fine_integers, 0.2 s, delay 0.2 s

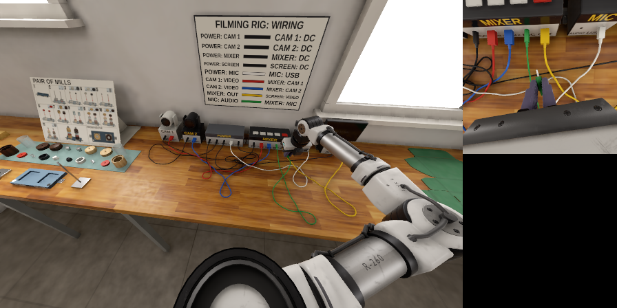R 812 -198 937, 33 7 -94, 21 -98 0, 11. Base. Camera 251 10 1459, 71 8 -70, 12 -99 0
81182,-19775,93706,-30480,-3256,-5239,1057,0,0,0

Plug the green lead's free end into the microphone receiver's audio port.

85722,-26899,92277,-31029,-165,-5457,18,21,-2,2
